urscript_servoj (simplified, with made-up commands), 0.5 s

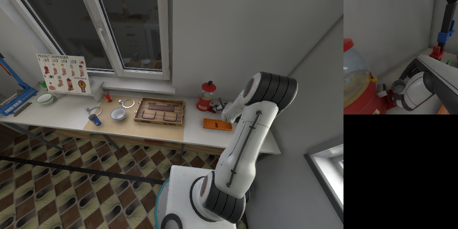R joints 19 39 116 4 -33 67, 728 -160 834, 56 36 -75, 54 -84 0, 27, tips 21 33 176, 22 99 177, 9 63 89, -14 60 79, -31 59 72. Torso joints 529. Base. Camera 17 164 1589, 61 7 -79, 11 -99 0
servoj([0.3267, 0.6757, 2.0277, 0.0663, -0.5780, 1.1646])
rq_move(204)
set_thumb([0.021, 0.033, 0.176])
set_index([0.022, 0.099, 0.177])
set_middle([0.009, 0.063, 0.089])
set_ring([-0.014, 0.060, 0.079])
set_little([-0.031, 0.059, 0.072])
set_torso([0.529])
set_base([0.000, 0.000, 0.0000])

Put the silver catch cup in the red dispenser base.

servoj([0.3242, 0.7087, 2.0180, 0.0832, -0.6051, 1.1651])
rq_move(233)
set_thumb([0.022, 0.043, 0.174])
set_index([0.023, 0.090, 0.176])
set_ring([-0.015, 0.059, 0.080])
set_little([-0.030, 0.059, 0.072])
